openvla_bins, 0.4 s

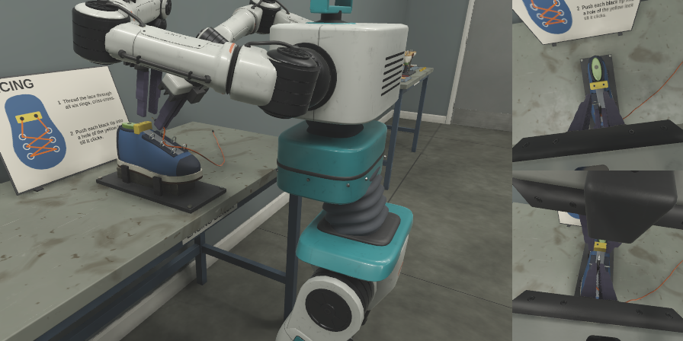R -242 -122 1002, -56 58 59, 52 -30 80, 6. L -282 -157 1013, -19 87 46, 52 -31 80, 28. Base. Camera 1301, 1 -93 -37

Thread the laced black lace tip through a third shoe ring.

140 131 131 99 144 86 0 124 128 138 110 140 98 56 128 128 128
